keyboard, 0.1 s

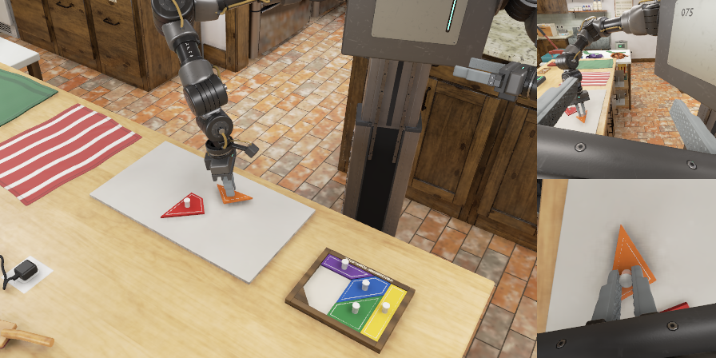R -69 964 1124, 18 98 -1, -7 0 -100, 14. L 444 571 1083, -82 7 56, 56 25 79, 110. Camera 1006, 2 64 77, 100 -3 0

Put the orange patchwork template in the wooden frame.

R> d3 r11 s3 e2 x14
